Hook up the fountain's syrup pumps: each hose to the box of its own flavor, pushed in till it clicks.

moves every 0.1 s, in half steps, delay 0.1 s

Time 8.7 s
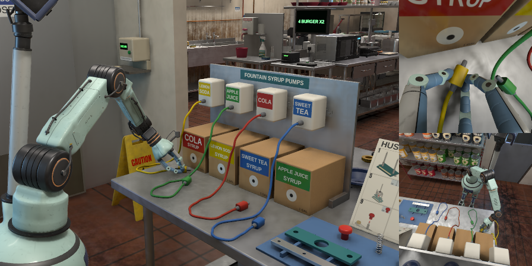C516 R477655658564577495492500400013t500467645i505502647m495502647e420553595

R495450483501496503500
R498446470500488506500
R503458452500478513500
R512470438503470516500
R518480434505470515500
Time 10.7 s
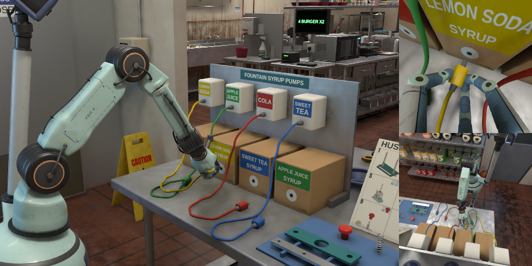C516 R509648627532572561561534428013t500467645i505502647m495502647e445535557

hold
R507500505500498500500
R514500509
R517500511499498502500
R517500511499498502500
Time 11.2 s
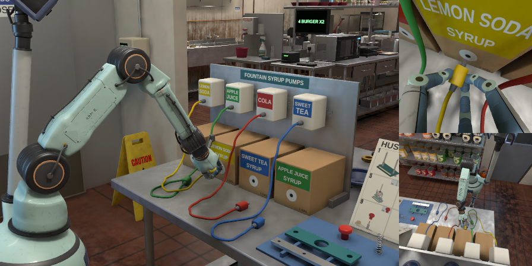C516 R511648628531572562562534429013t500467645i505502647m495502647e446536558

R516502510
R515500512
R514498514
R517500513
R518500515
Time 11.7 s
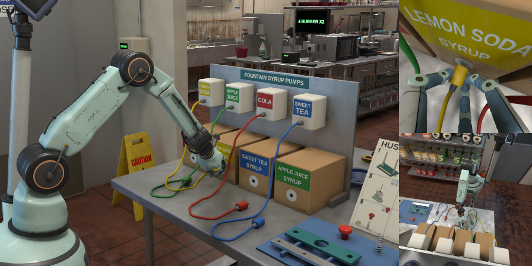C516 R515648632530573562562534429013t500467645i504502647m495502647e448539559

R518500515
R518500515
R517500513
Rm538480462
Ri465480464
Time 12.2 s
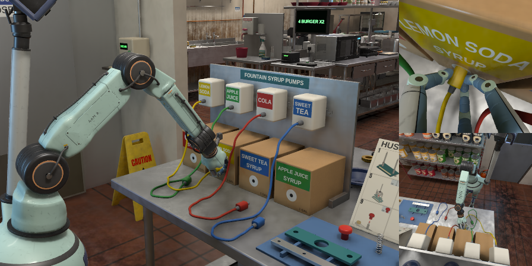C516 R517648633530573562562534430013t500466645i502501646m493501647e449541560

R511502510
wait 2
R504502506
R499502502
R498502499
R495502496i465480463
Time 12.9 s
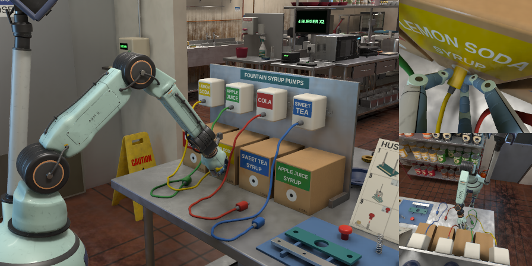C516 R517648633530572562562534430013t500466645i503501646m494501647e449540560

R497502497500500500500
hold
R496500499
hold
Rt500511496i478488480m526487479
Rt500482499i507505500m496504499
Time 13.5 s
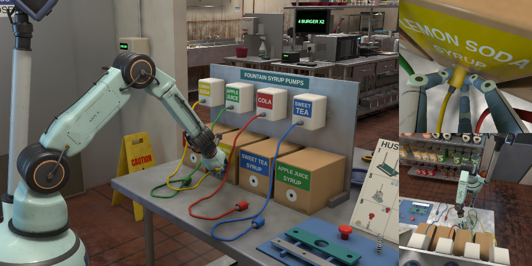C516 R517648633531572562562534429013t500466645i503501646m494501647e449540560

Rt500478499
Rt500477499m496505500
Rt500493501
Rt500506501
Rt500511501i501500500
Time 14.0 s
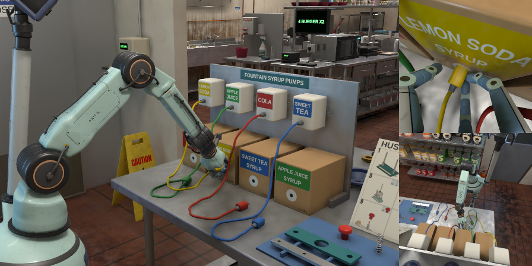C516 R517648633530572562562534429036t500444645i510506646m490505646e449540559

Rt500508501
Rt500504501
Rt500502501
hold
hold
R496492494
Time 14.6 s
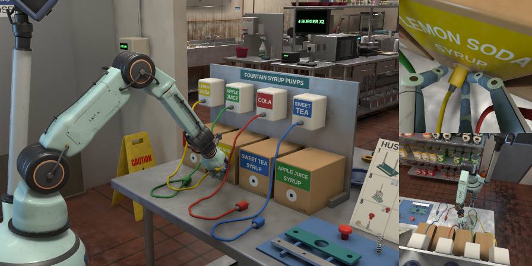C516 R517648633530572562562534429029t500455647i510506646m490506647e449540559

R490484488
R481470476
R473460463498498499500
R468458441495498496500
R469464423492496493500
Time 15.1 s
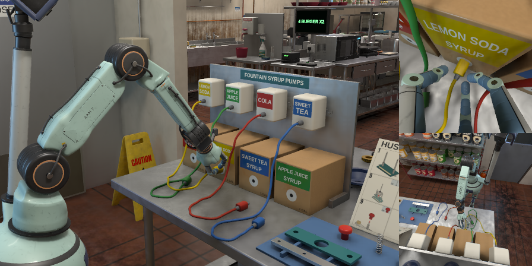C516 R511640624531573561563532429029t500455647i510506646m490506647e442531553

R486474410491496490500
R505486404491498490500
R523494402489500490500
R536500402488502487500
R543504407490502488500
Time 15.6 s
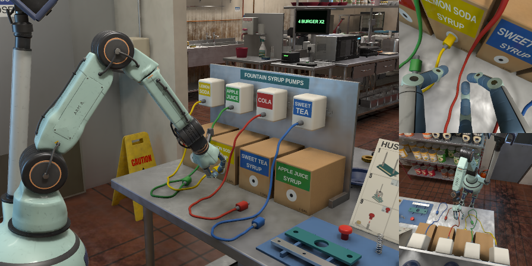C516 R514636598538574555567519428029t500455647i510506646m490506647e437524542

R543506407489502490500
R540510408489504490500
R534512414489504490500
R526514424488502491500
R520516435489502494500
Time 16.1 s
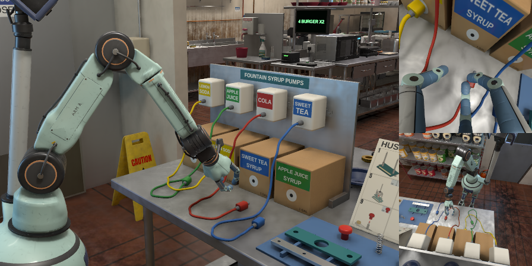C516 R524638574546575547566505425029t500455647i510506646m490506647e441524535

R514516445492502497500
R509512459494502498500
R506508472
R504506484496500499500
hold
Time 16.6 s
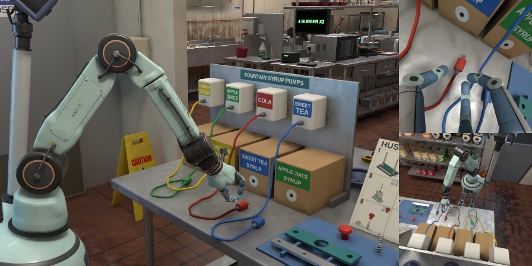C516 R526641564548576543566500425029t500455647i510506646m490506647e443525532

hold
hold
R505504504
R512512507
R521524512
R528532517
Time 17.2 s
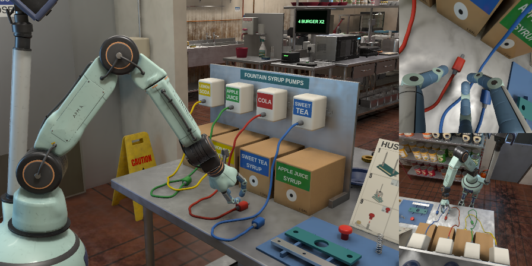C516 R529644565548577542566500425029t500455647i510506646m490506647e446528533

R528538517
R520542514
R514538509
R509532505
R503522503
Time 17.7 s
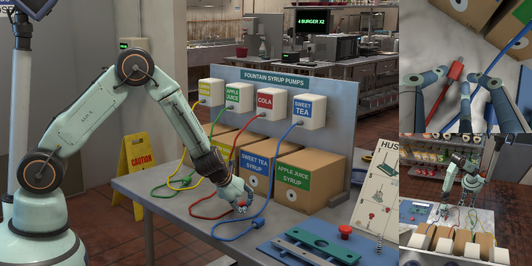C516 R534654568548577542566500425029t500455647i510506646m490506647e454536536

R502514501
hold
hold
Rm498501501
Rm497501501
Rm496501501
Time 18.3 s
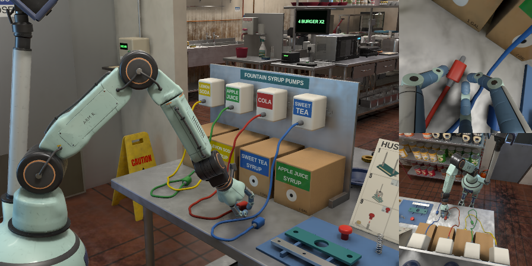C516 R534656568548577542566500425029t500455647i510506646m490506646e455537536

Rm495502502
Rm494502502
R499500504500502500500
R498498506500504500500m494502503
R498498506500504500500
R498500506500504500500m496499502
Rm498497501
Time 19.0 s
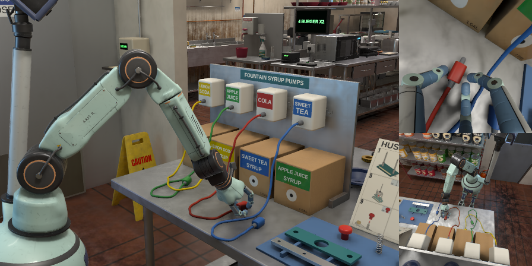C516 R534655569550577541564500423031t500455647i510506646m488508648e455536537

Rm499495500
R501500503m501495498
Rm502496498
Rm502499498
Rm501502500
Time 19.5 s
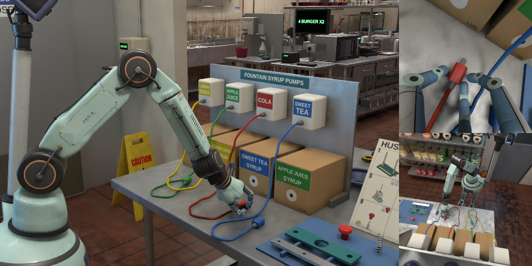C516 R534656570550577541563500423029t500455647i510506646m490502646e455536537

R500500500t500505500i496498500m505501501
hold
Rt500505500i496498500
Rt500505500i496497500m504498500
Rt500505500i496498500
Rt500505500
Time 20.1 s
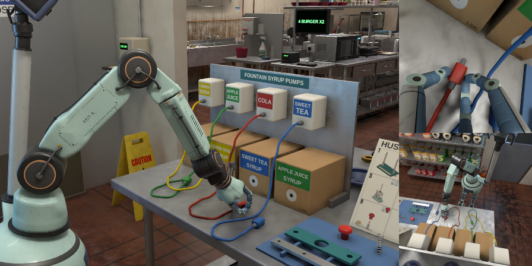C516 R534656570550577541563500423020t500461647i507504647m494503648e455536537

Rt500506500
Rt500512496i484491489m517491488
R500498500t500523491i471484476m530483475
R498490499t500532484i463479461m538478460
R496476499t500531485i464480463
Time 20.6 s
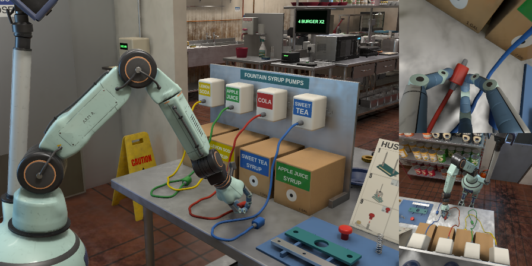C516 R534655570550577541563500423014t500466646i505502647m495502647e454535537

R489454502499500502500t500531486m538479462
R479440511
R460446539499500504500
R444456565498498506500
R437466579498496506500
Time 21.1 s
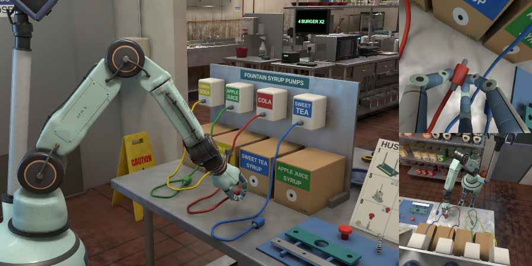C516 R527643575548578540563501423013t500467646i505502646m495502647e442526539

R436472583499496504500
R433478584499496504500
R430484585497496503500
R433492584497496503500
R432498586499494504500
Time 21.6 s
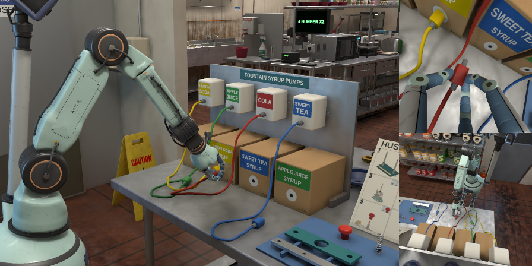C516 R509636598545580540566501425013t500467646i505502646m495502647e431521545

R432504586499494504500
R430508585499494504500
R433508584499494502500
R432508586
R430510585500496500500
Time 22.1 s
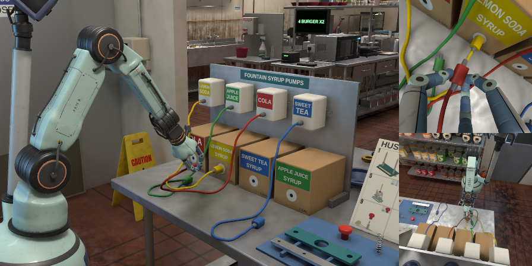C516 R490638622541582540569501428013t500467646i505502646m496502647e426522554

R435510585501496498500
R447512585503498497500
R460516586504502495500
R486520580504506495500
R508524571506508496500
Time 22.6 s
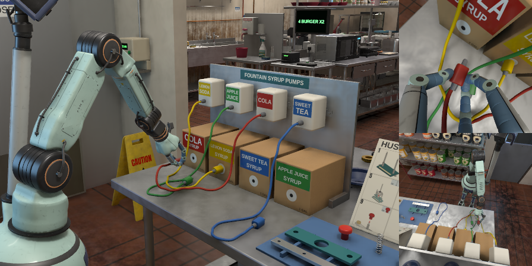C516 R476641645543580541569500428013t500467646i505502646m496502647e424528568

R518522556506508496500
R518516543506506496500
R516508527504504495500
R509506516503504497500
R504502508
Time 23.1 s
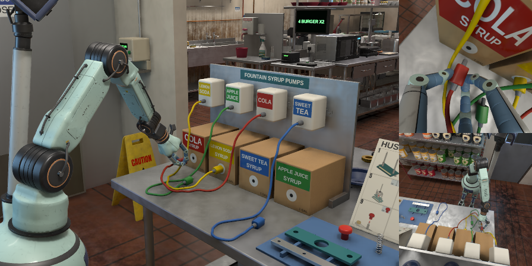C516 R480646657549577542565500424013t500467646i505502646m496502647e426535576

R501500503
hold
hold
hold
R506500507
R510500512
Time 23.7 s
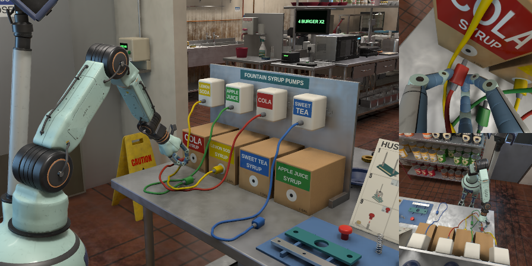C516 R481646658549577542564501423013t500467646i505502646m496502647e427536577

R513500517499500502500
R515500518
R515500516
R514498514
R515498512
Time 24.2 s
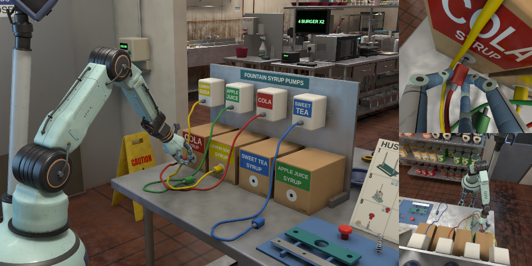C516 R484646662548577541564501424013t500467646i505502646m496502647e428539579

R515500512
R516500514
R518500515
R516500514
R514500514
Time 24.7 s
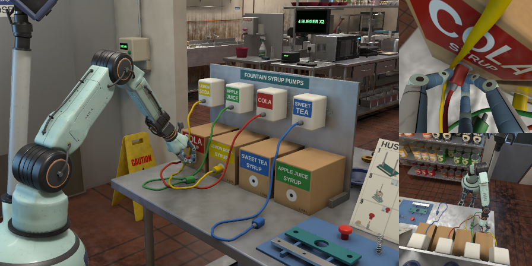C516 R488646665548577541565501424013t500467646i505502646m495502647e430541581

R513498511
Rm538479461
hold
hold
R504500506
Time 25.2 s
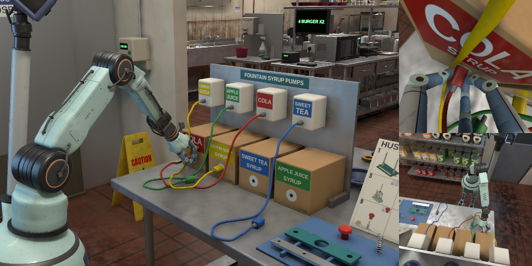C516 R488646665548577541565500424013t500467645i503502646m494502648e430541581

R500500500
R498500499
R497500497
hold
R496498499500500500500
